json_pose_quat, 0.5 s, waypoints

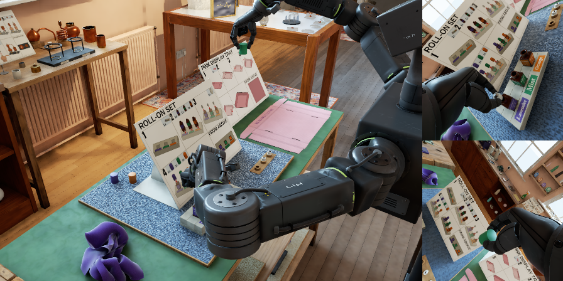R 595 -139 1303, 0 -1 -100, 87 50 0, 18, tips 13 23 104, 19 55 105, 5 54 105, -9 36 47, -18 35 42. L 491 231 987, 0 0 -100, -88 47 0, 4, tips 13 -27 104, 14 -49 105, 5 -38 53, -8 -36 47, -18 -35 43. Base. Camera -43 885 1678, 51 -68 -52, -80 -60 0
{"right": {"position": [0.595, -0.139, 1.303], "rotation": [0.001, 0.502, 0.865, -0.003], "gripper": 0.018, "thumb": [0.013, 0.023, 0.104], "index": [0.019, 0.055, 0.105], "middle": [0.005, 0.054, 0.105], "ring": [-0.009, 0.036, 0.047], "little": [-0.018, 0.035, 0.042]}, "left": {"position": [0.491, 0.231, 0.987], "rotation": [0.000, 0.514, -0.858, 0.000], "gripper": 0.004, "thumb": [0.013, -0.027, 0.104], "index": [0.014, -0.049, 0.105], "middle": [0.005, -0.038, 0.053], "ring": [-0.008, -0.036, 0.047], "little": [-0.018, -0.035, 0.043]}, "base": [0.000, 0.000, 0.000]}

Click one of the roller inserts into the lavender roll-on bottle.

{"right": {"position": [0.595, -0.140, 1.303], "rotation": [0.001, 0.502, 0.865, -0.002], "gripper": 0.003, "thumb": [0.013, 0.037, 0.101], "index": [0.019, 0.046, 0.102], "middle": [0.005, 0.049, 0.103]}, "left": {"position": [0.491, 0.230, 0.986], "rotation": [-0.001, 0.515, -0.857, -0.001], "gripper": 0.000, "thumb": [0.016, -0.048, 0.096], "index": [0.017, -0.028, 0.096], "ring": [-0.008, -0.035, 0.048]}}
